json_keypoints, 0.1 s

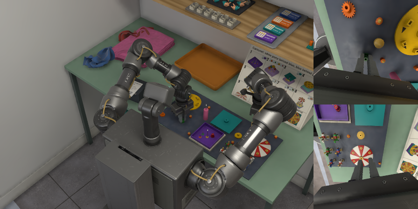R 596 -179 157, 0 0 -100, 98 17 0, 18. L 493 176 27, 0 0 -100, 94 -34 0, 11. Base. Camera -653 -635 1566, 53 46 -71, 61 -79 -5
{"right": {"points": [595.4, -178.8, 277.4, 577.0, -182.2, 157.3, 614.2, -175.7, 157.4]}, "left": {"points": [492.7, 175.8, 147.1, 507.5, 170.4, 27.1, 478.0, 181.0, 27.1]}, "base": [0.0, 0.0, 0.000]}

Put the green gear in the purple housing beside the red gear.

{"right": {"points": [595.4, -178.9, 277.3, 577.0, -182.3, 157.3, 614.3, -175.8, 157.4]}, "left": {"points": [492.7, 175.2, 149.9, 505.8, 170.5, 29.9, 479.8, 179.9, 29.9]}}
